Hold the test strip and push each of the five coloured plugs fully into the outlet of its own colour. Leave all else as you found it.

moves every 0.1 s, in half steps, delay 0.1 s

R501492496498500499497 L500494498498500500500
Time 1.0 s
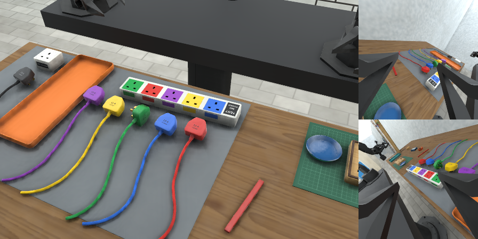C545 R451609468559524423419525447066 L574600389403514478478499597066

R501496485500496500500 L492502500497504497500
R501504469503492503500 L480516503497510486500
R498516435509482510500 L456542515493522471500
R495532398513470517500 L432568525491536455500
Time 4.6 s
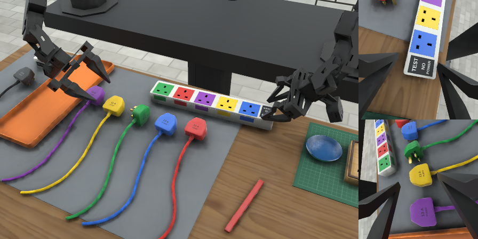C545 R446640415571569485455527415063 L551648405450582527549501587066

hold
L498496500
L501484496499500502500
L506470490
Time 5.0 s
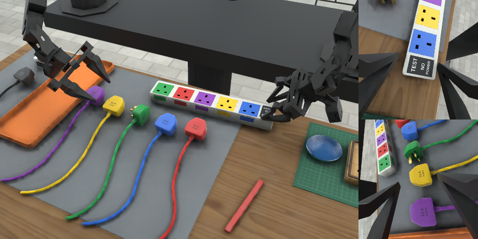C545 R446640415571569485455527415063 L551649406450582528549500587066

L523458486497498503500
L541450482
L553462483495496503500
L555482488497496503500
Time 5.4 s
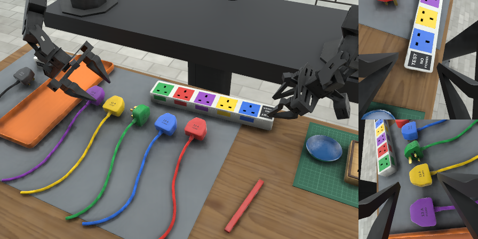C545 R446640415571569485455527415063 L555645404450582527548501588066

L538510497499498502500
L521528503500500500500
L505530505
L501526504502498500500
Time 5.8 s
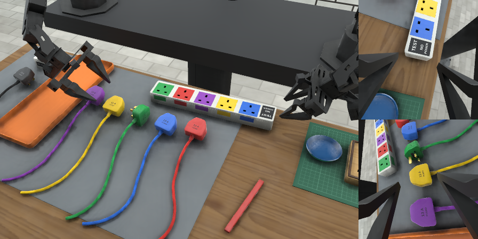C545 R446640415571569485455527415063 L561646404449582526548501588066

L499514502
hold
hold
hold
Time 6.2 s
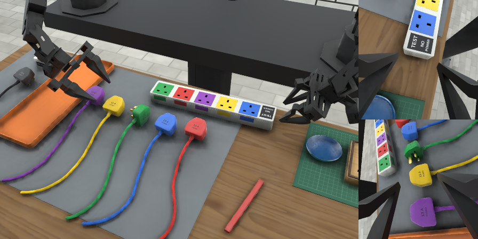C545 R446640415571569485455527415063 L561649404449582527547500588066

R508490490 L495500497
R513498486 L490500494499500502500
R519514485 L484504496497500503500
R523524484498498500500 L480508495
R525528485498498500500 L473512498
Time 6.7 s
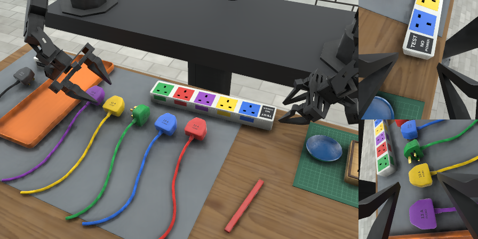C545 R447642415571569485455527415063 L561650404449582527547500588066

R523524486498498500500 L467514502
R519514485 L462514505
R515502484 L462512505
R509492485 L466508502
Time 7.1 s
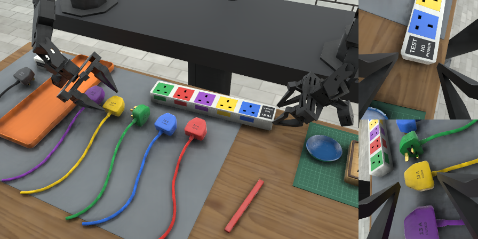C545 R451649414570570488456529415063 L557653406449582527547501588066

L473504500497500503500
L481500497
hold
hold
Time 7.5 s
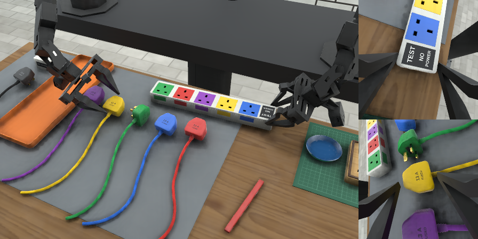C545 R451649414570570488456529415063 L554654407449582526547501588066

R505484488496500499460 L492496492499500502460
R505484488496500499460 L492496492499500502460
R505484488496500499460 L492496492499500502460
R503484489496500499490 L492496494499500502490
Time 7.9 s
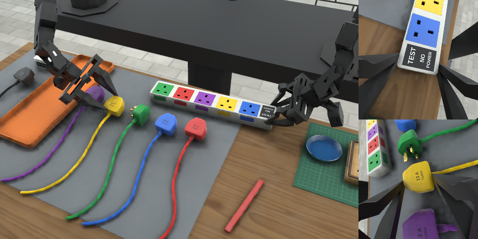C545 R451649414570570487456529415046 L553654407449582526547501588060

R503484489496500499490 L492496494499500502490
R503484489496500499490 L492496494499500502490
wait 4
L490480492495502503500
L485466489
L481460488493502504500
L470462489
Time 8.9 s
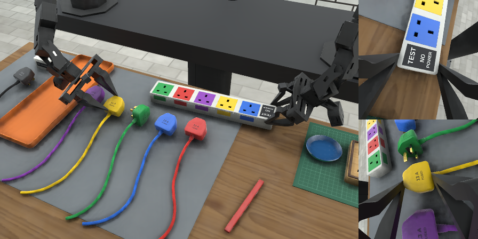C545 R451649414570570487456529415046 L554654407449582527547500588060

L445474493
L418486500497502505500
L394492506497502503500
L387496510499504502500
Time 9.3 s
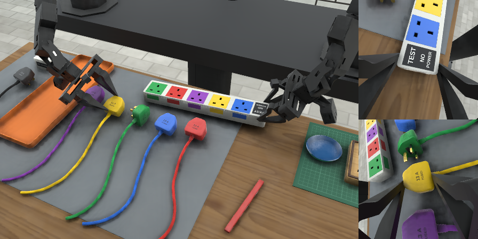C545 R451649414570570487456529415046 L547652407449582526548502588060

L395496510
L413496505497504503500
L442500500
L468506498
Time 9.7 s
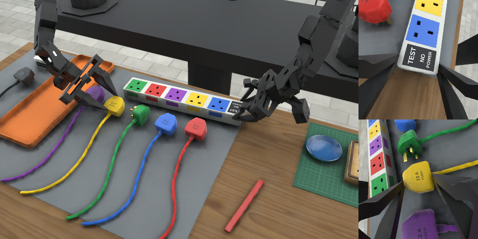C545 R451649414570570487456529415046 L533653409450582527550502587060

hold
hold
L487494497
hold
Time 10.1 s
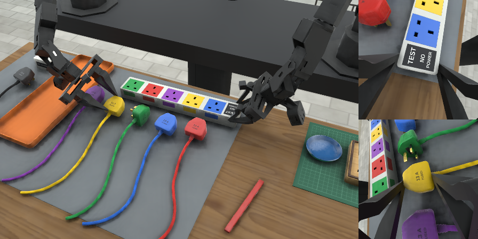C545 R451649414570570487456529415046 L531654409450583527550503586060

R503480489494500500500
R503458489490500500500
R505430488483498504500
R512400489475496508500
R524374488469494510500
R560380491469494510500
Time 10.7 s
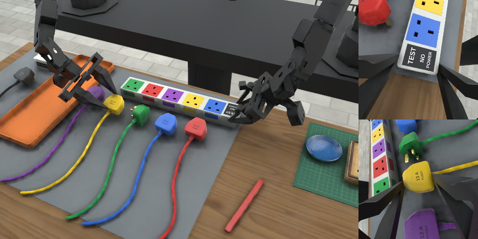C545 R451644414568571485456523413046 L531654409450583526550503586060

R598402494473494509500
R640434498477494508500
R669458499479494507500
R679462499479494505500
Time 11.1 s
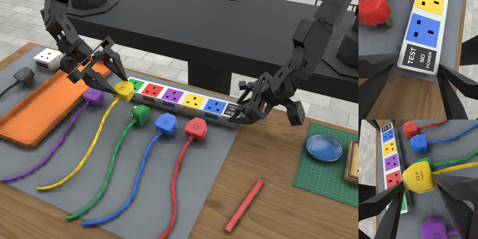C545 R462636414565573480457514411046 L531654409450583526550503586060

R678460493479494505500
R662472495481496505500
R641482494482496502500
R603492493
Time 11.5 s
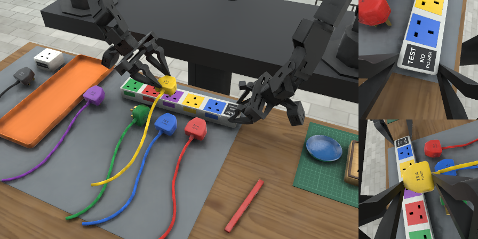C545 R490634416563574477460506409046 L531654409450583526550503586060

R566502490
R528508489
R508510490496502499500
R502500491
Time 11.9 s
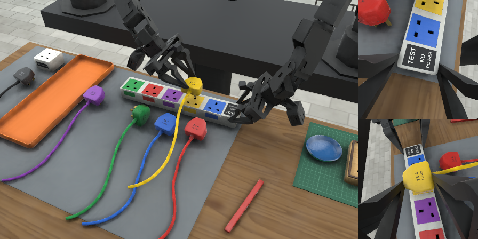C545 R503637417563574475461502408046 L531654409450583526550503586060

R502494493
hold
hold
hold
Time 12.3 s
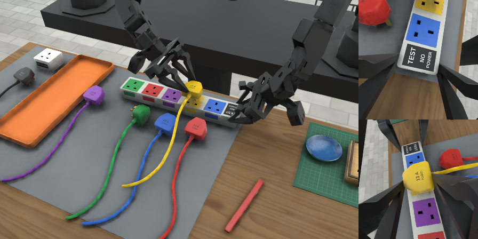C545 R503639416562574475461501408046 L531654409450583526550503586060

hold
hold
hold
R502488493
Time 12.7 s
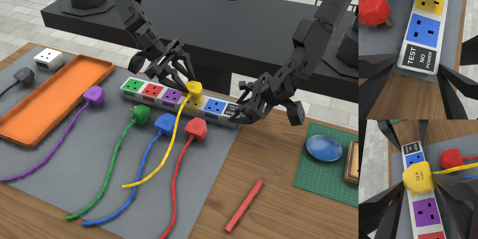C545 R503639416562574475461501408046 L531654409450583526550503586060

R503494495
R501500496498500499500
R500508500500500500500
R499514502
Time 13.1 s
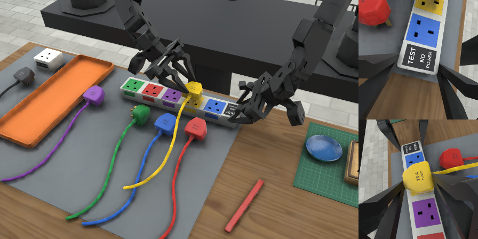C545 R503640416562574475461501408046 L531654409450583526550503586060

R499516502502500501500
R498514500
hold
hold
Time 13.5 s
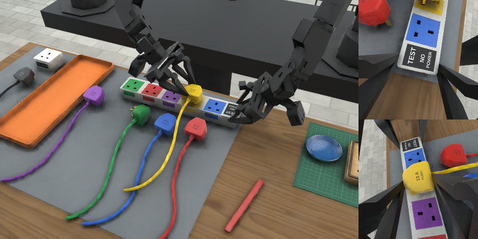C545 R503642417562574475460502408046 L531654409450583526550503586060

hold
hold
R502528508505498505500
R504558517510496508500
R503600536517494512500
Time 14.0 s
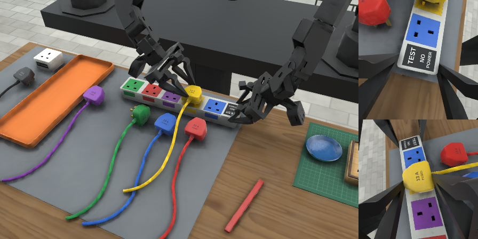C545 R503643417562575475461502408046 L531654409450583526550503586060

R500630558522492515500
R499628562522490515500
R501608555518492514500
R504472491495500497500 L493490496
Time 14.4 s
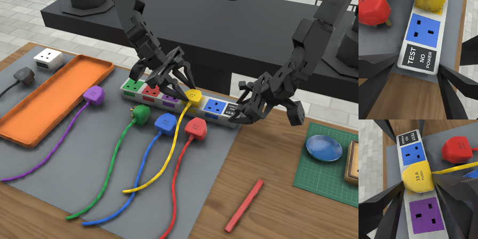C545 R503646416561576477461503408046 L531654409450583526550502586060

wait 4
R504470491495500497514
hold
hold
hold
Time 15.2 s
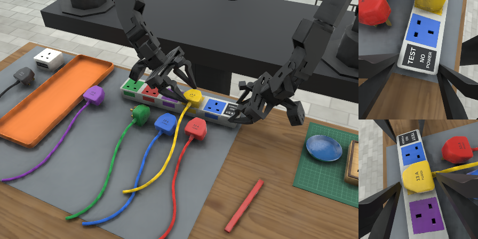C545 R503646416561576477461504408060 L531654409450583527550502586060

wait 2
R496458493
R486444495495500497503
R461432493496504501500
R432416484497506503500
R393416469498512509500
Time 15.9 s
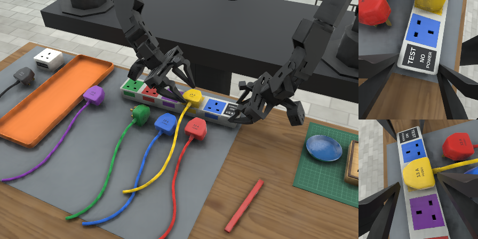C545 R500645417560577478461505408063 L531654409450583527550502586060

R362424458501514514500
R347432449502518516500
R351438448500516516500
R387466458499512515500
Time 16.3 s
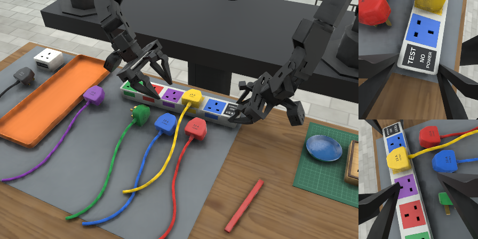C545 R483640413553582478454505411063 L531654409450583527550502586060

R426492469500508510500
R472500478
R501506485
hold
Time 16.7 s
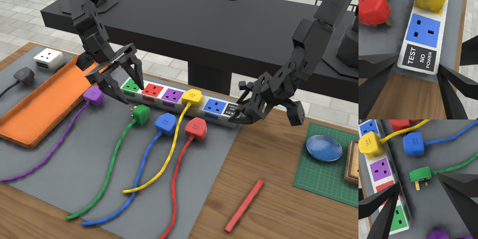C545 R467641409546586477449504414063 L531654409450583527550502586060

hold
hold
hold
R509488485
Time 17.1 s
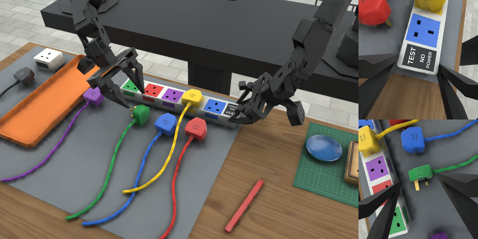C545 R467643409545586478449505414063 L531654409450583527550502586060

R513494484
R517506479
R523512476493502498500
R522514474
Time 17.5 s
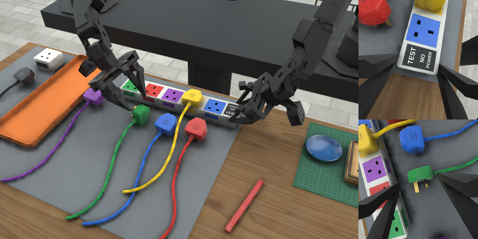C545 R468646408545587478449505414063 L531654409450583527550502586060

R522512474
R517504479
R514494482
R511488485
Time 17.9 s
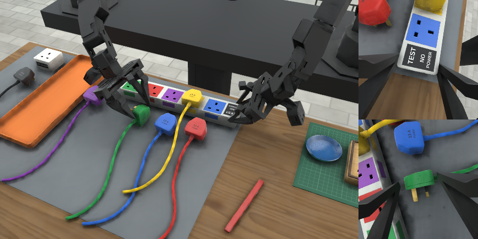C545 R471651406545586477448504414063 L531654409450583527550502586060

R509482485495502497460
R507480486495502497460
R507482488496500499460
R505482488496500499490
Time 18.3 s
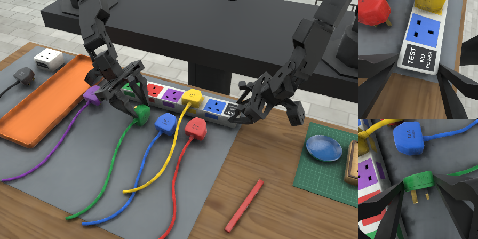C545 R471651406545586477448504415046 L531654409450583527550502586060

R506482490496500499490
R506482490496500499490
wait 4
R507450486491500498508
R506420484489500497500
R507396494488498493500
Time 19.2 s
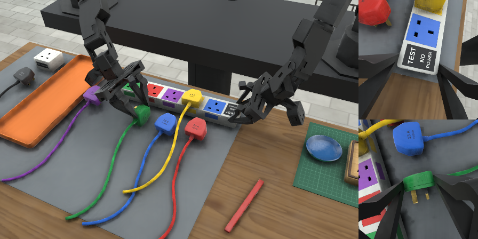C545 R471651406545586477448504415047 L531654409450583527550502586060

R513374509486496487500
R527376543480492470500
R542394576474486453500
R554414602466486438500
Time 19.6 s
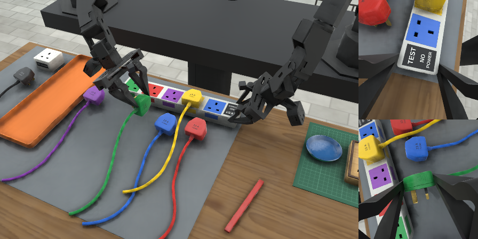C545 R472641409550583476450505413047 L531654409450583527550502586060

R558428616467490432500
R553438613467496432500
R547446598470500435500
R536464571474504447500
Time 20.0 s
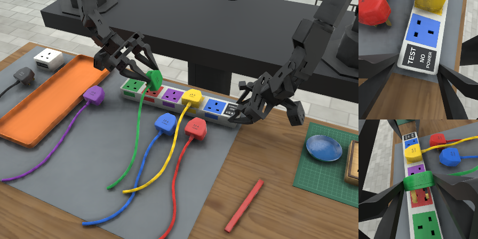C545 R480635427575559472463503407047 L531654409450583527550502586060

R523492542
R511508518493506479500
R503520505
R502514501
